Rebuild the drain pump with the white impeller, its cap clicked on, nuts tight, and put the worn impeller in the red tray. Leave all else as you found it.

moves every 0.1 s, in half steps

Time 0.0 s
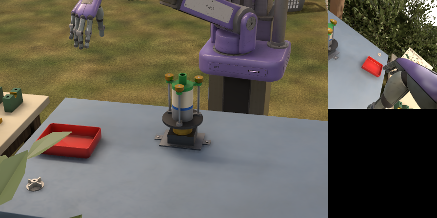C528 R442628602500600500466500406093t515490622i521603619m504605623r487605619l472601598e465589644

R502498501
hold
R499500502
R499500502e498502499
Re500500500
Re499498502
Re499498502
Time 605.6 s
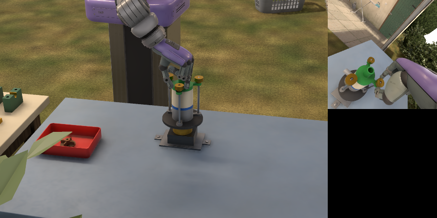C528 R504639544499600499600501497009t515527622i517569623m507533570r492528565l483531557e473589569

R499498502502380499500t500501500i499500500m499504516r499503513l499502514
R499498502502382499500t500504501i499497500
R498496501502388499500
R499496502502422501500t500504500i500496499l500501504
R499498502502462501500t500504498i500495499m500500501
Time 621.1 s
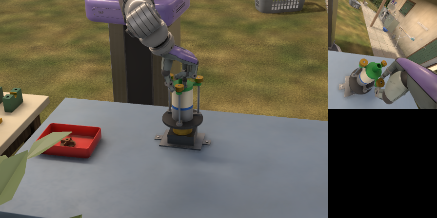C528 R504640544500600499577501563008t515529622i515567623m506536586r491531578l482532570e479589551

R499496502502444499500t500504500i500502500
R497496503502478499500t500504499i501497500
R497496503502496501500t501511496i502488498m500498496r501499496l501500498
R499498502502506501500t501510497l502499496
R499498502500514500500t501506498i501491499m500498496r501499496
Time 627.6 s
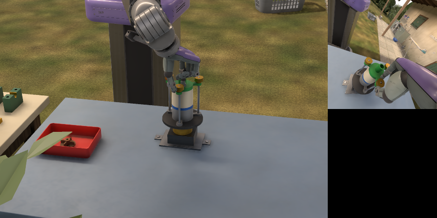C528 R504640544500600500567500575007t515530622i515568623m506536586r491531578l482532570e484590545

R499498502500510500500t502516494i503483496m500498496l501499496
R499498502500522500500t501512496i502488497m500498496r500499496l502499496
R499496504500556500500t501513496i501487497m500498496r500499496l502500496
R499496502500594500500t501510497i500491498m500498496r500499496l502500496
R497496503498614499500t501507498i500493499m501499496r500499496l501499496
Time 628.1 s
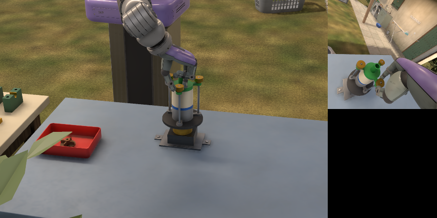C528 R504640544500600501594500535003t515531621i516566622m506533580r492530573l484531563e477590553

R498498501498618499500t502509497i501491498m501499496r500499496l501499496
R499498504498620499500t503511497i501489498m500499496r500499496l500499496
R499498504498618499500t503513496i501487497m500499496r500499496
R499498504498616499500t503515495i502485496m500499496r500499496l500500498
R499498502498618501500t504517493i503483495m500499496r500500496l500501498
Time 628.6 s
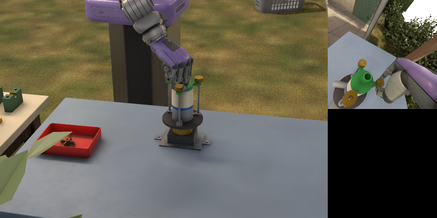C528 R504640544500600501578501437002t515532621i516565622m507532574r492528568l483530558e475590580

R499498502498618501500t504518493i503482495m500500496r500500496
R499496502498612501500
R499496502496572501500m500501498r500500497
R499496502496528501500
R498496501498506501500
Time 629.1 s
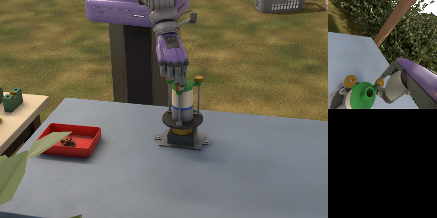C528 R504640544501600500525500403002t515532621i516564622m507533571r492528565l483531556e486590594

Rt503515495i501486497m500500499
Rt502509497i500493498
R499498502500496500500t501505498i500496499r500500499
R499498502500492500500t500501500i501500500m500500501r500500501
R498498501500470500500t499500500i501500500r499500500
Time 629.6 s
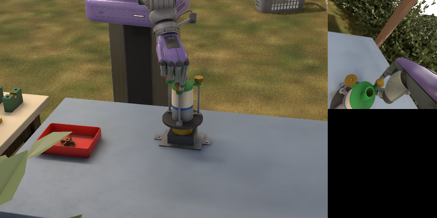C528 R505640544500600500529500404004t515530622i516566623m507533570r492528565l483531556e486590594

R498498501502434501500t500499500i501500500r500500499
R498498501500408500500i501500500r500500499
R500498500501400498500t500499500i501500500
R499498502501398498500t500499500i500501500
R499498502501396498500
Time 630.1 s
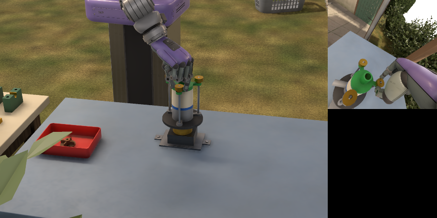C528 R504640544499600500589500454006t515529622i517568623m507533571r492528565l483531557e475590580

R498498501501398498500t500498500i499501500m500500502r500500502l500500502
R498498501502398499500t500496500i499501500m500501507r500500504
R498498501502398501500m500501507r500500504l500500502
R499498502502398501500i499501500m500502506r500500505l500499506
R499496502502416499500m499502505r499502508l499501507
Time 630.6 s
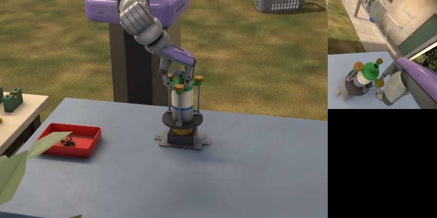C528 R504640544500600499591500540012t515525622i515569623m507534578r492528571l483530561e476590557

R499496502502448499500t500499500i500502500m499503505l499501507
R497498503502478501500m500501503r499503505l500502507
Ri500501500m500501503l500501506
Rr500501502
Rm500501502
Rm500500502
Rm500500502
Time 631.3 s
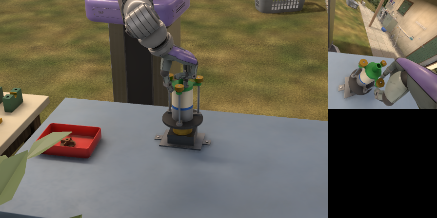C528 R504640544500600500584500554014t515524622i515571623m507536585r491532579l482532570e479590550

hold
Rm500500502
hold
Rt500501500i500501500
R499496502t500504500i500498500
hold
Rt500504500
Rt500503500i500498500
Rt500503500i500498500
Rt500503500i500498500
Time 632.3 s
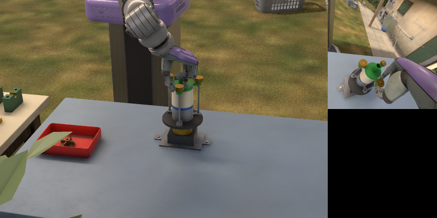C528 R504640544500600500584500554007t515530622i515568623m507536587r491532579l482532570e479590550

Rt500499500i500497500
Rt500506498i500495499m500500499r500500499
Rt502519493i503480495m500499496r500499496l501500498
Rt504531485i506468488m500498496l501499496
Rt504533483i506466486m500498496r500499496l502499496
R499498502t504533483i506466486m500498496r500499496l502499496
R500498500500504500500m500498496r500499496l501500496
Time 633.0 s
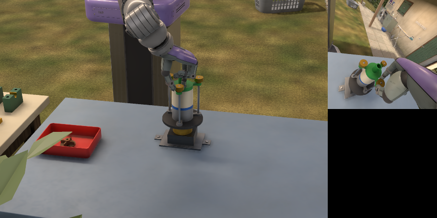C528 R504640544500600500584500554001t517533621i516564622m507534581r491530574l483531565e479590550

R500498500500514500500m500499496r500499496l501499496
R500498500498530499500t502531484m500499496r500499496l501499496
R500498500498544499500m500499496r500499496l501500496
R500498500498552499500m500499496r500499496l500500497
R500498500500554500500m500499496r500499496
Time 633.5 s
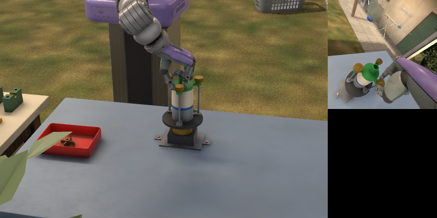C528 R504640544500600500597500525000t517533621i517564622m507532575r492529569l484530559e475590557

R500498500500556500500m500499496r500500496l500500498
R501498498498554499500m500500497r500500496l500501499
R499498498498554499500
R499498498498554499500m500501498r500500497
R499498498498554499500
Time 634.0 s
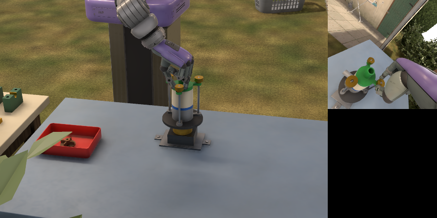C528 R505640544500600500598500478000t517533621i517564622m507532571r492529565l483531557e473590570

R499498498498554499500
R499498498500556500500
R497498497500556500500
R497498497498554499500
R496498499498554501500
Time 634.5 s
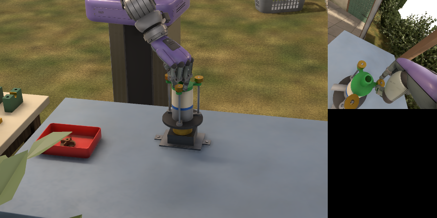C528 R505640544500600501577500436000t517533621i517564622m507533570r492529565l483531556e476590582

R496498499498554501500
R497498497498554499500
R496498499498554499500
R494496498500552500500
R494496498499534502500
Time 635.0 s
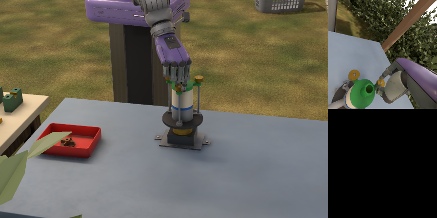C528 R505640544501600500544500410000t516533621i517564622m507533570r492529565l483531556e483590592

hold
hold
R494498498
hold
R498498501500500500500
hold
hold
hold
R498498501
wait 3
Rt505531484r500500498
